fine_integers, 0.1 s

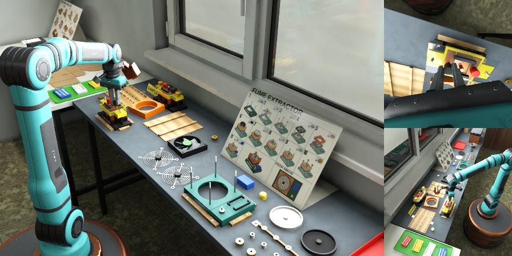R 365 456 114, 0 0 -100, -71 71 0, 20. Base. Camera 180 -1197 894, 27 83 -49, 95 -32 -2
36511,45648,11378,-12002,28995,48,1988,0,0,0

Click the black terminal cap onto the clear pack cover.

36548,45611,11289,-12001,28995,51,0,-8,12,-1
